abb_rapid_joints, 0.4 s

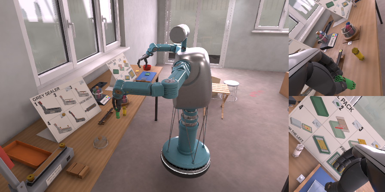R joints 93 75 -75 121 -114 70 -135, 511 -322 163, 0 0 -100, 100 8 0, 40, tips 15 19 124, 21 74 125, 5 74 125. L joints 69 89 -60 90 118 -63 -53, 463 480 120, 0 0 -100, -69 72 0, 17, tips 15 -30 124, 21 -60 125, 4 -63 125. Torso joints 234. Base. Camera 8 1497 741, 23 -87 -43, -97 -26 -1
T_ROB_R: MoveAbsJ [92.7,74.6,-75.0,120.9,-113.7,69.6,-135.2], vmax, fine, tool0;
T_ROB_R: g_MoveTo 39.6;
T_ROB_R: Set_thumb [14.7,19.3,124.5];
T_ROB_R: Set_index [20.7,73.8,125.3];
T_ROB_R: Set_middle [4.5,74.0,125.2];
T_ROB_L: MoveAbsJ [69.0,88.8,-60.3,90.0,118.1,-62.9,-53.1], vmax, fine, tool0;
T_ROB_L: g_MoveTo 17.0;
T_ROB_L: Set_thumb [15.4,-29.9,124.0];
T_ROB_L: Set_index [21.0,-60.4,125.3];
T_ROB_L: Set_middle [3.8,-63.2,125.4];
Set_torso [233.7];
Set_base [0.0,0.0,0.0];

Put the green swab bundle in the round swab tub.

T_ROB_R: MoveAbsJ [92.5,74.6,-75.1,120.9,-113.8,69.4,-135.2], vmax, fine, tool0;
T_ROB_R: g_MoveTo 39.9;
T_ROB_R: Set_thumb [14.9,19.5,124.4];
T_ROB_R: Set_middle [4.6,73.8,125.2];
T_ROB_L: MoveAbsJ [81.2,83.9,-60.9,96.3,110.4,-69.2,-36.9], vmax, fine, tool0;
T_ROB_L: g_MoveTo 2.0;
T_ROB_L: Set_thumb [16.2,-40.5,120.8];
T_ROB_L: Set_index [21.1,-54.3,123.5];
T_ROB_L: Set_middle [4.2,-58.4,123.5];
Set_torso [234.5];
